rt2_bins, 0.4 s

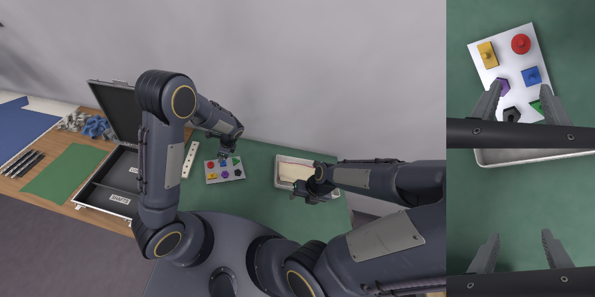R 303 -244 956, 0 0 -100, 0 -100 0, 54. L 438 122 942, 0 20 -98, 100 -1 0, 50. Base. Head 14 54. Camera 43 17 1577, 56 14 -81, 24 -97 0

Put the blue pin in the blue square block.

0 128 128 128 128 128 128 131 83 138 152 128 128 128 139 128 128 128 128 128
